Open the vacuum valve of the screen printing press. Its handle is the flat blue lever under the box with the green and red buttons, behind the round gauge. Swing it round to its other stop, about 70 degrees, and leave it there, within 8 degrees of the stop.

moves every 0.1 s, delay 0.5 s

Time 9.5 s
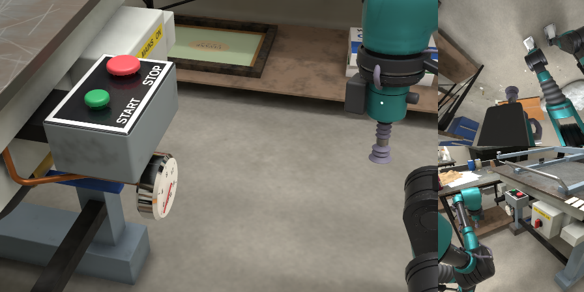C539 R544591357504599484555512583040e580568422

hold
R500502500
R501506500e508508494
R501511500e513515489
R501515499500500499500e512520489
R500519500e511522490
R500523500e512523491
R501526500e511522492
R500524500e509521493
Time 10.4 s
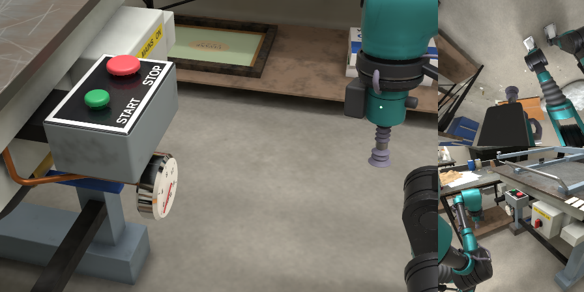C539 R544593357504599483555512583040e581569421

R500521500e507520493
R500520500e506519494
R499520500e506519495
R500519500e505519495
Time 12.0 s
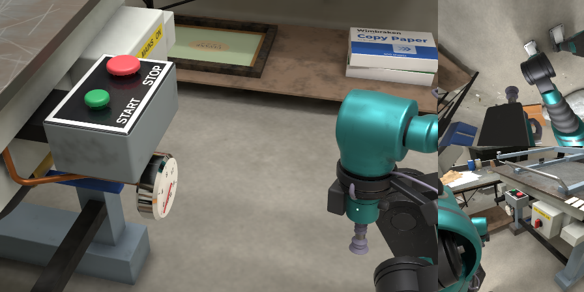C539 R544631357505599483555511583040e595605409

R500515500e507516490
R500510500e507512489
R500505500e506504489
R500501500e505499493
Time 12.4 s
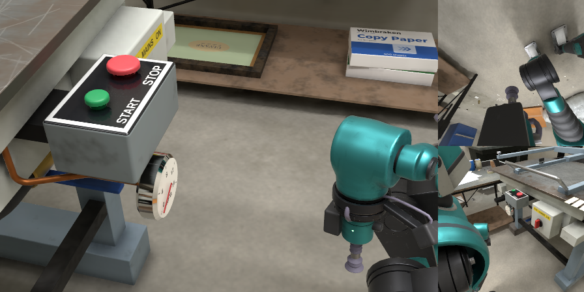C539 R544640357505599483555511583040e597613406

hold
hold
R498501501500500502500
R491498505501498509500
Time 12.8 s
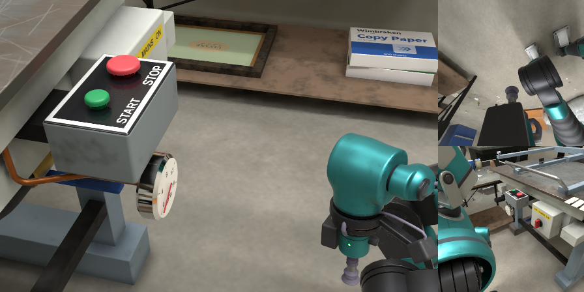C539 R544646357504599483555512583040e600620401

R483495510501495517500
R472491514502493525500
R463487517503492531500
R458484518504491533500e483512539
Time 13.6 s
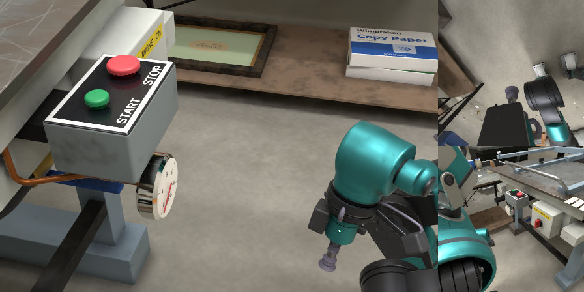C539 R534643362475596485542525587040e600623406

R455481517506490531500e474498538
R455481518506490530500e475495536
R456480518506490529500e476492533
R459481517506490526500
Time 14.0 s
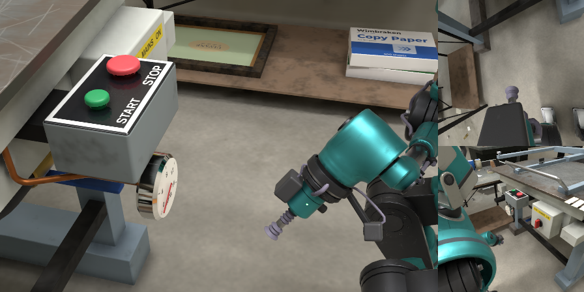C539 R514635370433573485514532594040e591627423

R464484515506491522500
R474489511504493515500
R483493507503495510500
R492496504
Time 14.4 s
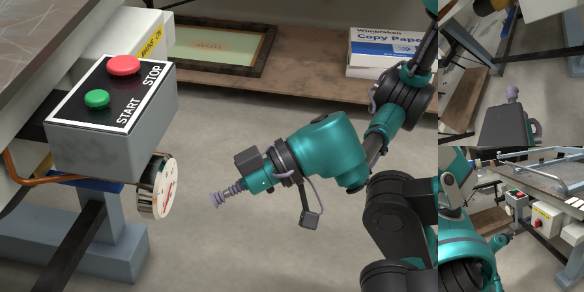C539 R494626378410538478486522596040e580626439

R497499502
hold
hold
R495501499
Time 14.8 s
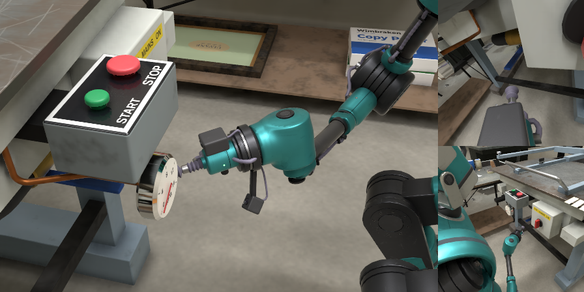C539 R480619383406513469470508595040e572623447

R488502499
R482503499e486496496
R478503498
R477502498500499499500
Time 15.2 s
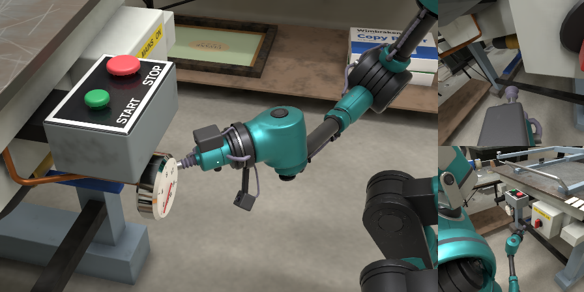C539 R479619384406511468469507595040e571622448

R478501498
R482501496
R486501493501500499500
R490500490
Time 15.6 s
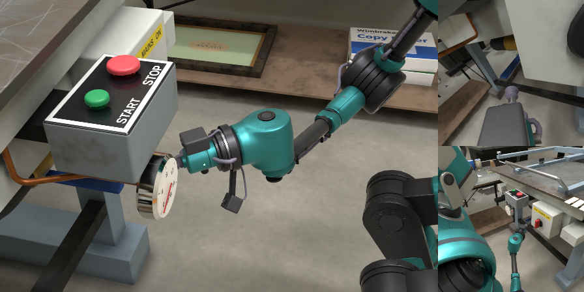C539 R473620383406511468469507595040e568621447

R493500487
R494500484500499500500
R493500482e491496486
R491500480e489494484
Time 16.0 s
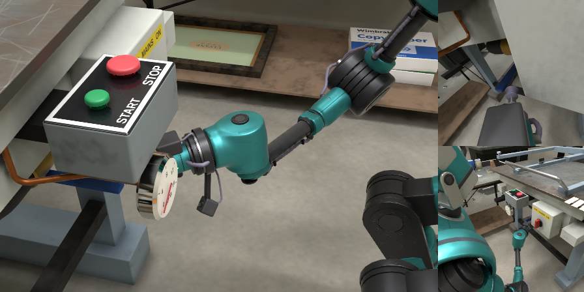C539 R464620382406512467468507594040e561619442

R489500479500499500500
R487500479
R484500481
R481500483
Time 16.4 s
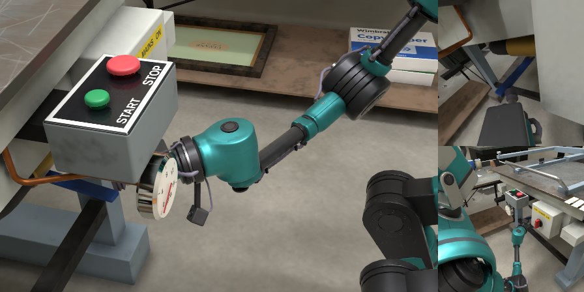C539 R461620376407512467467506594040e558618437

R480500485500499500500
R479500487
R479500489500499500500
R481500493
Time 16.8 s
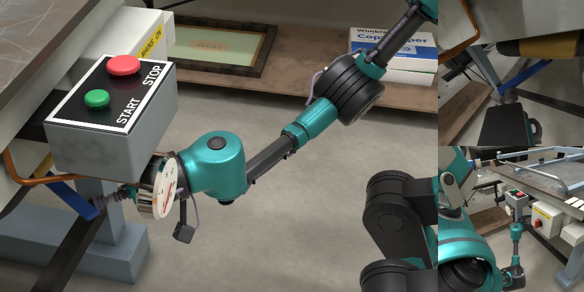C539 R455620367407512466466507594040e553615429

R483500497
R487501499
R491501500
R495500501
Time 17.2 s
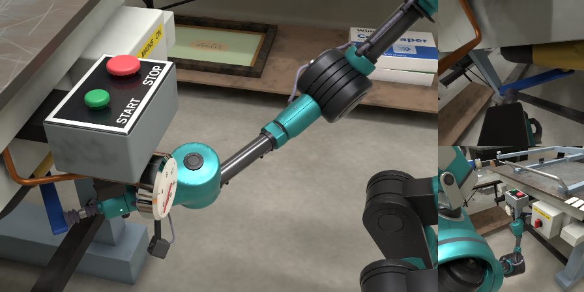C539 R447620361407512465465507594040e545608421

hold
hold
hold
R511501506
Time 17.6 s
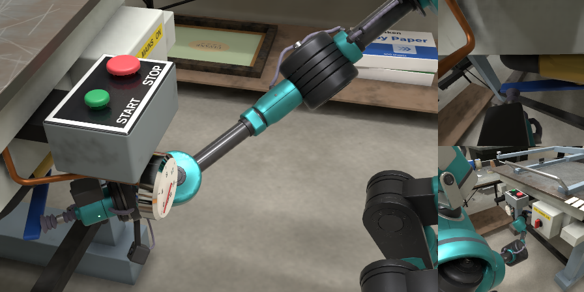C539 R441620359407512465465507594040e537599418

R524501511
R536500516e541543519
R544499520e546541524
R549500522e544533529
R550500522e540524533
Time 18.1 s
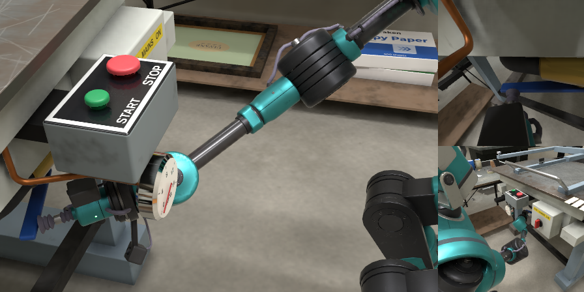C539 R440620359407512464465506593040e536598417

R548499520
R546500519500500500500
R539500516
R530500513
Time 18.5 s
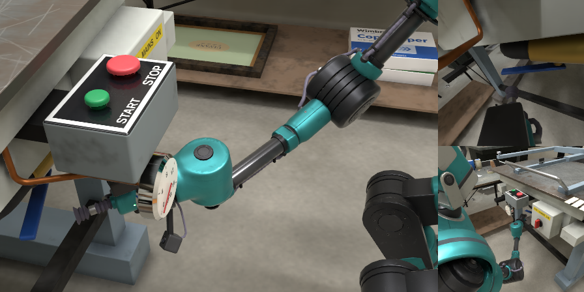C539 R455620365407512464465507593040e551614425

R517500507
R506500502
hold
hold
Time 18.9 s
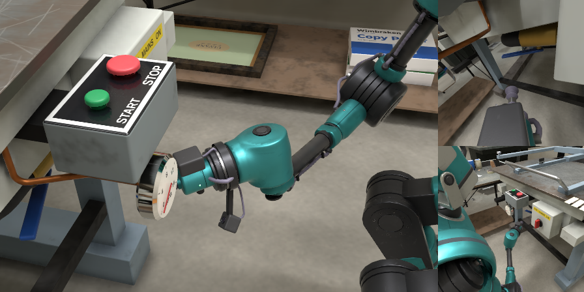C539 R475620374407513464465507593040e568623439

hold
hold
hold
hold
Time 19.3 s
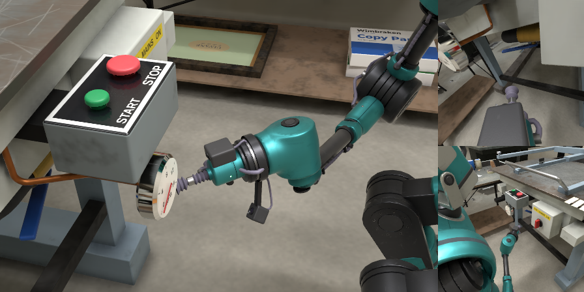C539 R484620377407512464465507593040e575624443

hold
hold
hold
hold
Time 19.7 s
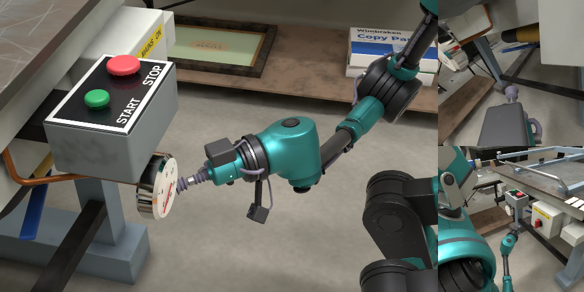C539 R484620377407512464465507593040e575624443

hold
hold
hold
hold
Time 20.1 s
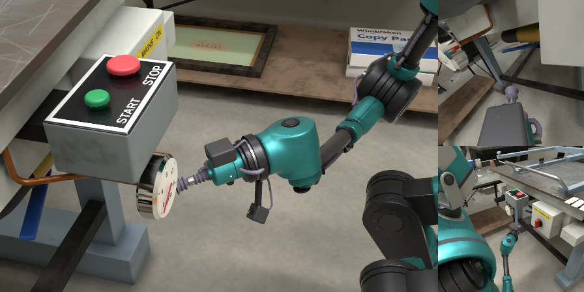C539 R484620377407512464465507593040e575624443

done
